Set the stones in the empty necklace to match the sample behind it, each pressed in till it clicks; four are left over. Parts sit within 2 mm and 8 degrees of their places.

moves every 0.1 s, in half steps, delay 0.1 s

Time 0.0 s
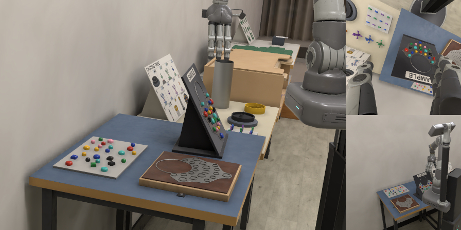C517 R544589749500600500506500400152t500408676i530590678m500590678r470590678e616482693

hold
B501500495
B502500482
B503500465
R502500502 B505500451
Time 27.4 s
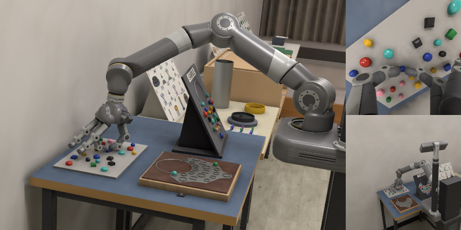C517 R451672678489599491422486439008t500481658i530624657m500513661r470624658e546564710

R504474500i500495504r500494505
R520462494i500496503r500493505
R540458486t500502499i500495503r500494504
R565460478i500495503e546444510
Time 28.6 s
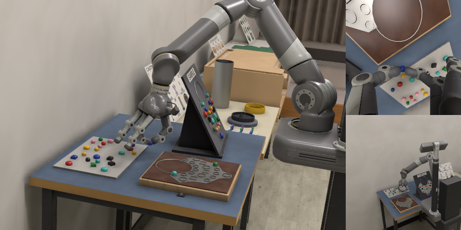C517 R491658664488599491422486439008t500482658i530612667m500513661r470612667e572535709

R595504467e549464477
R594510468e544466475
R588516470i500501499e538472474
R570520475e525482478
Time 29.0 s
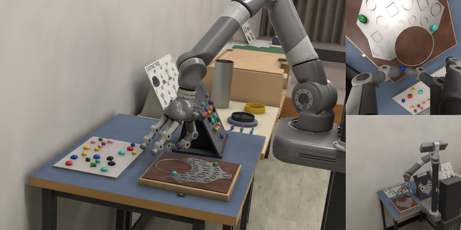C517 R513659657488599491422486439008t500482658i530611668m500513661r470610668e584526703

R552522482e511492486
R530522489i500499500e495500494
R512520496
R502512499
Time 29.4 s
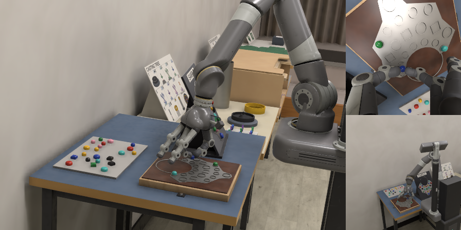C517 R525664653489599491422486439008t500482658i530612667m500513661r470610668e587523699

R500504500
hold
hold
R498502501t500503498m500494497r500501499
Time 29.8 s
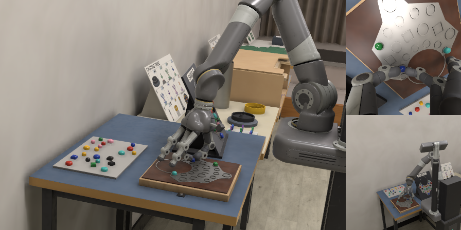C517 R525665653489599491422486439008t500482658i530611667m500513661r470610668e586524699

R498506501t500507497i500499501m500488494r500501500
R500510500t500511494i500496503m500482489r500496502
R500512500t500512493i500492505m500480488r500492505
R500514500504498495500t500513493i500492505m500480487
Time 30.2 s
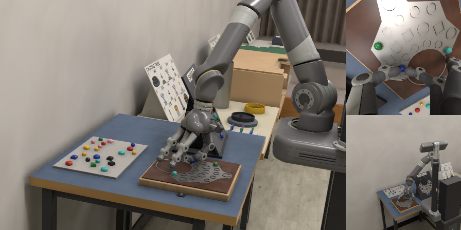C517 R525666653489599491422486439008t500482658i530610668m500513661r470610668e584524699

R500520500507498492500i500492504r500492505
R500520500506500495500i500493504r500493503
R500518500i500494503m500479489
hold
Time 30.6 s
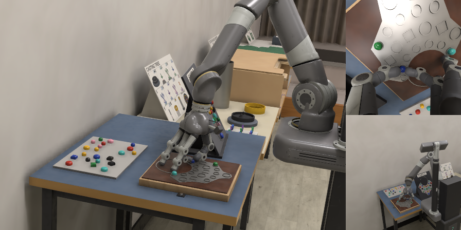C517 R525667653492600494422491438008t500482657i530601673m500514659r470601674e582525698

Rr500495503
R500516500501500497500t500509496i500496502m500484493r500497502
R500506500t500503499i500499500m500494498r500499500
R497492499t500499500i500501500m500501500r500500499
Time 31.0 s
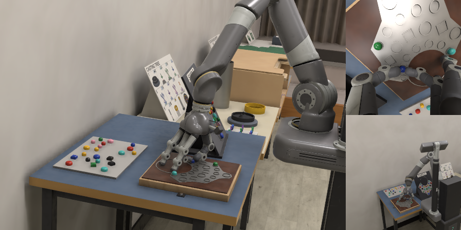C517 R525667653492600494422490438008t500482657i530600674m500514659r470599674e582525698

R479474499t500498500i500501500m500502500
R456460498500498500500t500496500m500504500r500501500
R428464496498496501500t500494499i500505497m500509500r500507497
R410474495498494501500t500494500i500514491m500509500r500513493
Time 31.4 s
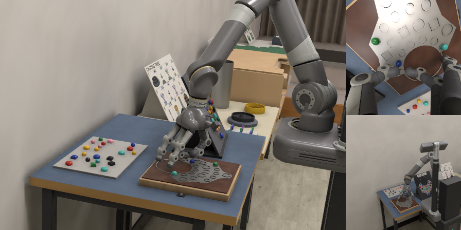C517 R520662653492600494423490437012t500479658i530601674m500515660r470599674e583525699

R399482496498494501500t500496500i500515490r500516490
R398488494498494501500i500515489r500515490e438544516
R398494494499496503500i500511491r500512491e437548512
R397498497499496503500i500508494r500508494
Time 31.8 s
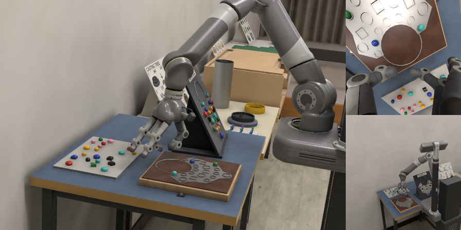C517 R499658652493599492426489434026t500474657i530616664m500523660r470616664e571533702

R397504497499494503500r500505496
R398508494500494504500i500502498
R401516495498494505500
R408522496
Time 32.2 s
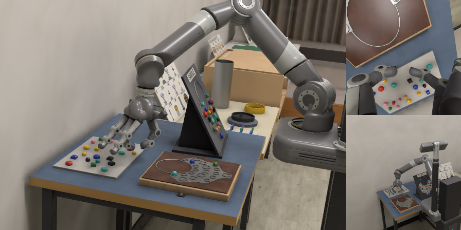C517 R476658651492599491428488431027t500474658i530624658m500524660r470625657e557545702

R427530497499496503500
R449534497
R472530499500498504500
R489520501
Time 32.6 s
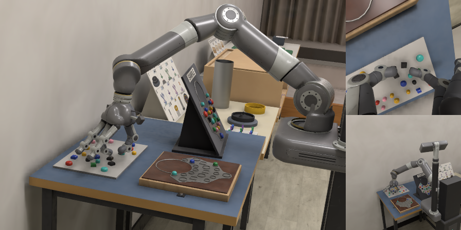C517 R460665650492599490431488429027t500474658i530624657m500524660r470625657e546557698

R497508499
hold
hold
R503500501
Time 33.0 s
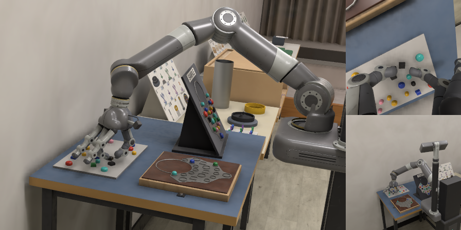C517 R458667650490599490431486429027t500474658i530624657m500524660r470625657e545558698

hold
R500502500t500504500m500496500
R500512500t500505500
R500522500m500496500
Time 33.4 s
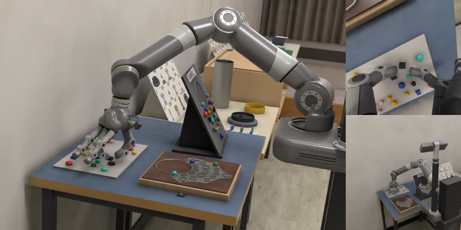C517 R458668650490599490431486429025t500474658i530624657m500523660r470625657e545558698

R500520500t500504500m500495500e493516508
R500514500e495512507
R499506503t500503500m500495500
R500502500t500503500m500495500
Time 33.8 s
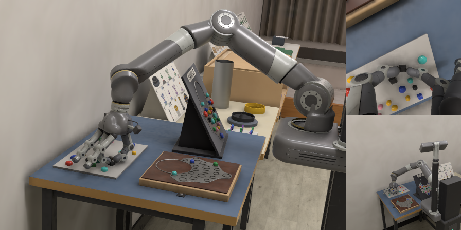C517 R458672650490599490431486429015t500479658i530624657m500517660r470625657e543561699

Rt500503500m500495500
Rt500504500m500495500
Rt500501499i500499501m500498499
Ri500496504m500497498r500497503
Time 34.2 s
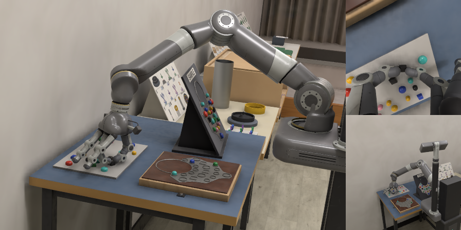C517 R458672650490599490431486429010t500481659i530624657m500514661r470625657e543561699

R500500500i500494505r500495504
R502488499i500492506r500494505
R504476500500498500500t500502499i500492506r500495504
R521464501500496500500i500494505m500497499r500494504
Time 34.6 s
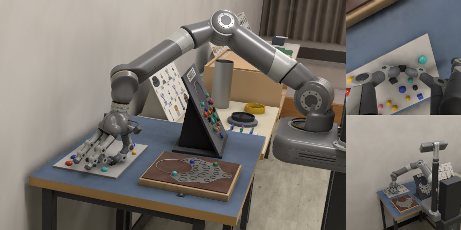C517 R458671650490599490431486429010t500481658i530618662m500514660r470620661e544560699

R540458504500492500500
R565458505500488500500i500496503r500495503
R586464505499484498500i500498501r500496503
R596474507499482498500
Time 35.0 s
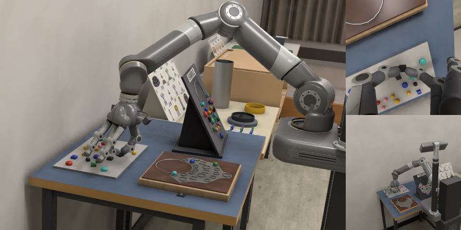C517 R467663650490599490436486425010t500481658i530612667m500514660r470613666e551551702

R598482506499482498500e561454527
R599488505499482498500e560458525
R601492504501482497500e560460521
R601494504501480497500
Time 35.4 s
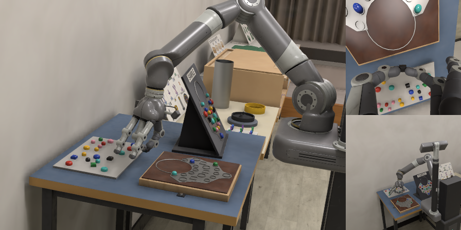C517 R488658651492599488447485417010t500481658i530611667m500514660r470610668e565540707

R600498507499480498500
R600502507499482498500
R599506505499482498500
R597510504501482497500
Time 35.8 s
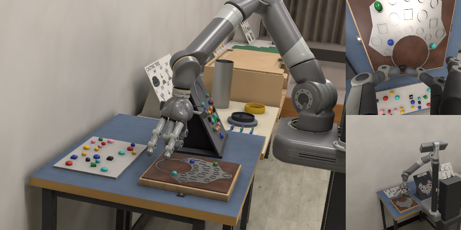C517 R511658653493599487459486410010t500481658i530611667m500514660r470610668e579531710

R590514505501484497500
R574520504499486498500e531492511
R555524503499490498500
R530524502499494498500
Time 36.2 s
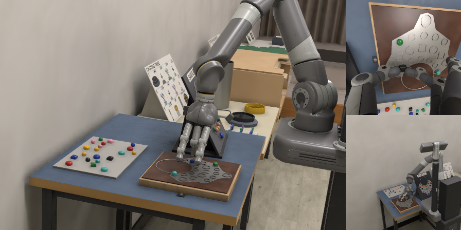C517 R530661654495599487471486405010t500481658i530611667m500514660r470610668e590526710

R512520501
hold
R500502500
hold
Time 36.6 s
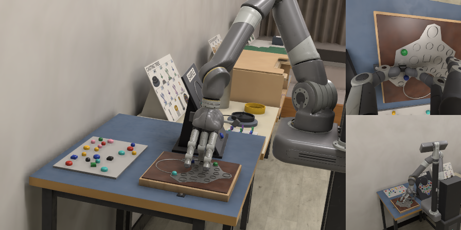C517 R534665654496599487473486405010t500481658i530611667m500514660r470610668e589527711

hold
R497502499t500503498m500495497r500501499
R497502499500498500500t500507497i500499501m500489494r500499500
R498502501t500511494i500495503m500483490r500496502
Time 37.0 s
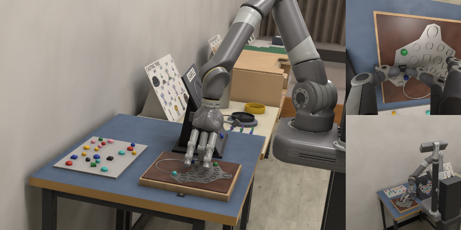C517 R534665654496599487473486405010t500481658i530611667m500514660r470610668e589527711

R500504500t500512493i500492505m500481488r500492505
R500508500t500513493i500492505r500493504
R500512500502500499500i500492505r500492504
R502516499505500497500i500493503r500492504
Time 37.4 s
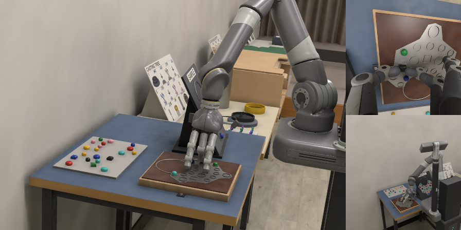C517 R534666654496599487474486404009t500481659i530605672m500513660r470604672e587528711

R499520498510500497500
R501518497i500496501m500480489r500496502
Ri500495503m500480490
hold
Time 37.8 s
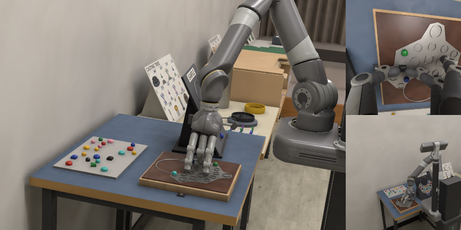C517 R534667654497599490474490404010t500481658i530600673m500514659r470599674e585527708

R501518497504500498500
hold
hold
R501504497t500510495i500497502m500485493
R496490497t500503499i500499500m500494498r500499500
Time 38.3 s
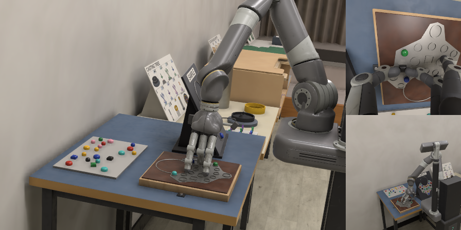C517 R534667654497599490474489404010t500481657i530600674m500514659r470598674e585527708

R479476495t500499500i500501500m500501500r500501500
R454462490t500498499i500501499m500503499
R424464483500500500500t500496499i500504498m500508501r500504498
R404476480t500490501i500513492m500513501r500514492
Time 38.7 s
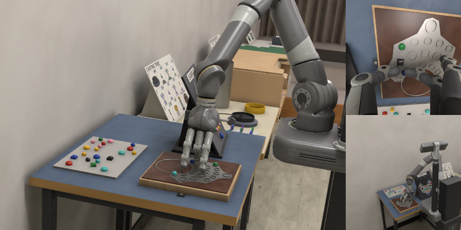C517 R529662653497600491474491404010t500480658i530600674m500513659r470598674e586527708

R397484479498502501500t500492501i500516490m500511501r500518489
R396488477t500494500i500516489r500518488
R396492477i500512491r500513490e432544495
R395496480498500501500i500508493m500502500
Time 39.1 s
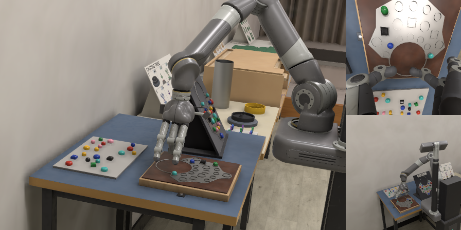C517 R507658648498599490473490404030t500472658i530616665m500525660r470616664e572534708

R395500480i500505496m500501500r500505496
R396502477497502504500i500502498
R398506476i500505496r500501499
R397510479
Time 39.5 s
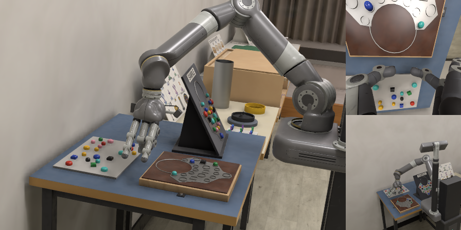C517 R484657643498599488473488405033t500470658i530622660m500527660r470625657e557546704

R399516478497500504500i500502498
R407524481
R426530487499502503500e454560472
R445530490
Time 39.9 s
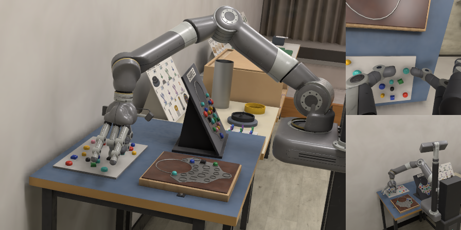C517 R462661638498599487473487405033t500470658i530625657m500527660r470624657e543559696

R468526494
R487520497
R497512499
R500504500499500503500
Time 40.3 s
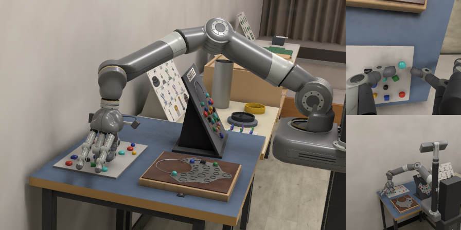C517 R454667637497599487472487405033t500470658i530625657m500527660r470624657e538568692

hold
hold
R498512501t500504500m500496500
R496524500t500505500m500495500
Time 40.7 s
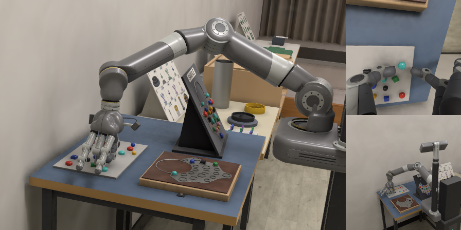C517 R454668637496599487472486405033t500470658i530625657m500527660r470624657e538567693

R498522501t500505500m500495500
R500514500m500495500
Rt500503500m500495500
Rt500503500m500495500
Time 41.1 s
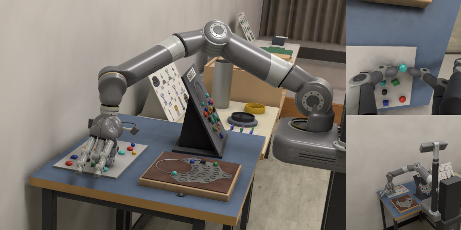C517 R454672637496599487472486405023t500475658i530625657m500521660r470624657e537570692

R500500500t500504500m500495500
Rt500504500m500495500
Rt500504500m500495500
Rt500500499i500499501m500497498r500499501
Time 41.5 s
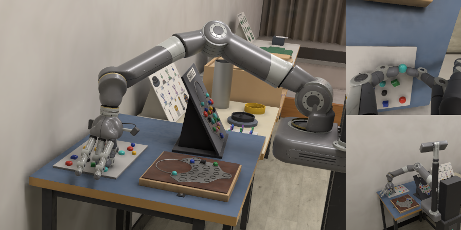C517 R454672637496599487472486405015t500478658i530625657m500517661r470624657e537570692

R500500500t500501498i500495505r500494505
R502490499i500493506m500497497r500493506
R504476500i500495504r500492506
R521462498i500497502r500493506
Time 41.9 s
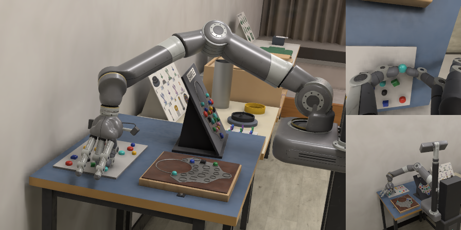C517 R454671637496599487472486405015t500478658i530620661m500516660r470620661e537569692

R543456496500502500500r500494504
R568458492e538444525
R588466491499502498500i500504497r500499500
R596476491499504498500r500499501
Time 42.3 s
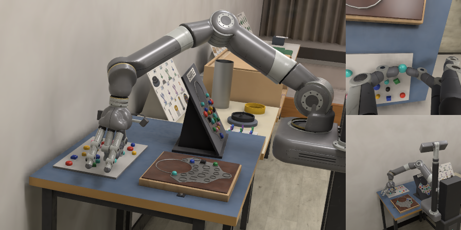C517 R463663635495599487471486405015t500478658i530612667m500516660r470612667e543560696

R600482489
R602486488499502498500
R603492490501504497500e551450512
R603494490e551456507
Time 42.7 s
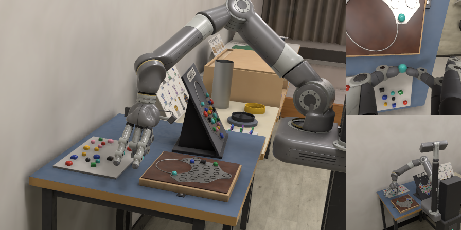C517 R485658633495599486469485406015t500478658i530615665m500516660r470611668e555546700

R602498488499502498500e551456503
R604502487499504498500e551458498
R602504488e546462494
R597510488499502498500e545466491
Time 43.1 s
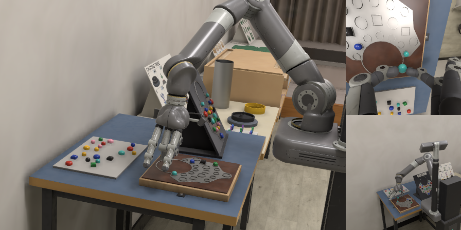C517 R507658630494599487466486407015t500478658i530615665m500516660r470611668e567535700

R591514489499502498500e538470487
R577518492501502497500e525480487
R555522494
R531524495499500498500
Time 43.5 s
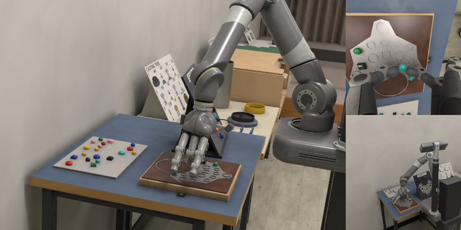C517 R527661628494599487464486408015t500478658i530615665m500516660r470611668e576528697

R512520498
R503512501
hold
hold
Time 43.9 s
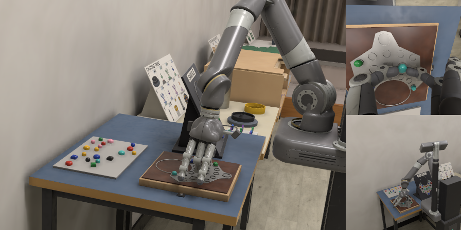C517 R531665628495599487464486408015t500478658i530615665m500516660r470611668e575528696

hold
R497502499t500504498m500493496
R497506499t500508496i500501499m500487493r500499500
R498508501t500511494i500498501m500482489r500496502
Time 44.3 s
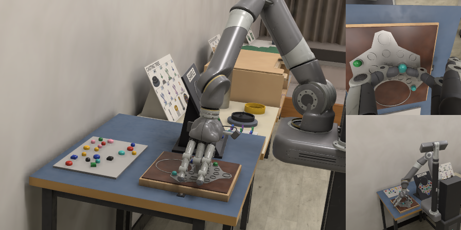C517 R531666627495599487464486408015t500478658i530615665m500516660r470611668e574529696

R498512501i500496503r500493504
R500514500506502499500t500513494i500497502m500481489r500492505
R499518498510500497500t500512495m500480489r500492505
R499520498507500496500i500499500r500493504
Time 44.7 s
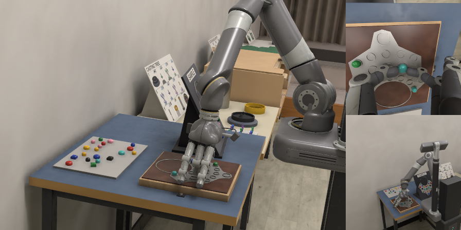C517 R531667628496599490464489407015t500478657i530609670m500517660r470603672e573529694

Ri500497502
Ri500495503
hold
R500516500t500509496i500498501m500485493r500498501
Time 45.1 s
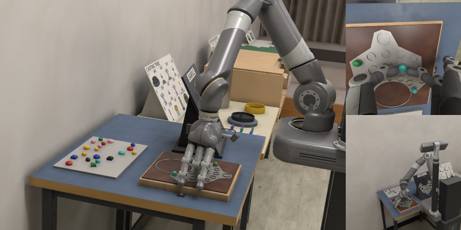C517 R531667628497600492464492407015t500478657i530605672m500516659r470600674e571529692

R500506500t500503499i500502499m500494498r500499500
R496492502t500499500i500503498m500501500r500501500
R486476512t500498500m500502500r500501500
R469462527498500501500t500496500m500504500r500500501
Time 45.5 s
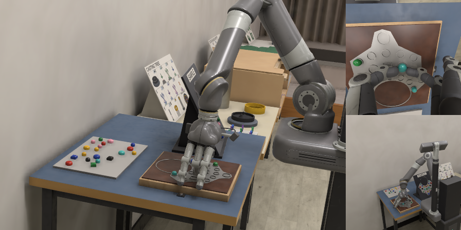C517 R530666628497600492464492407015t500477657i530606671m500516659r470601674e572529693

R450466546t500497500i500507495m500506500r500508495
R435476558498500501500i500512491m500505500r500515490
R427482564i500513490r500515489e495520547
R427486567498500501500i500511492m500502501r500514489
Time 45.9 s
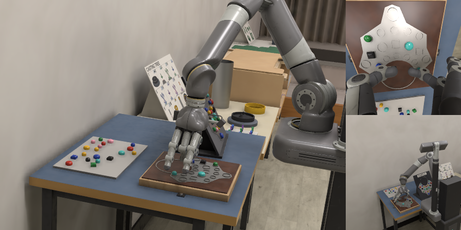C517 R519659638496600491464490407024t500474657i530615665m500522659r470611668e576529700

R427492567t500500501r500510492
R426496565498500501500i500504497r500507494
R426500565
R427504567i500501499
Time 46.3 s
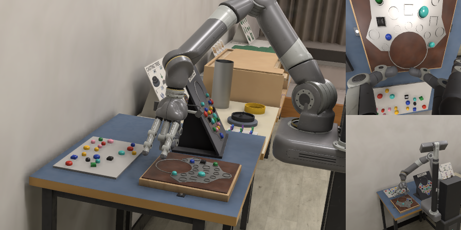C517 R502657653496599489464488407025t500474658i530624658m500523660r470623658e573535709

R428508566498502501500r500501499
R427510564
R429516563499500503500i500502498
R434524556e470546525
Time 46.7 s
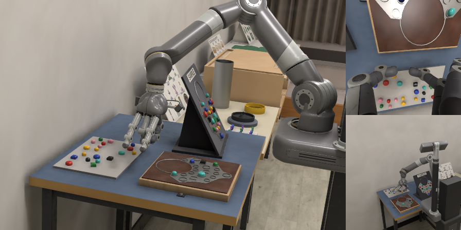C517 R486659668496599487464487408025t500474658i530623659m500523660r470624657e567543715

R450530546
R463532533
R480526517
R492520506
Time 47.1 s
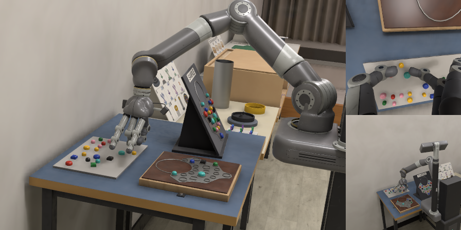C517 R476666677496599487464487408025t500474658i530623659m500523660r470624657e561552720

R498510501
R500504500
hold
hold
R500512500498500501500t500505500i500502498m500496500
